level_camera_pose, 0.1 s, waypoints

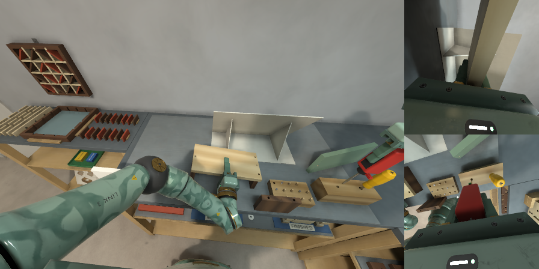R 529 355 245, -1 100 1, 100 1 -10, 42. L 98 517 340, 8 0 100, 15 -99 -1, 18. Base. Head 5 46. Camera 626, 0 72 70, 100 0 0
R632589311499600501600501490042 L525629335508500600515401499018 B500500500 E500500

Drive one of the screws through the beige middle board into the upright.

R628588311499600501600501492001 L525629335508500600515401498000 E498500
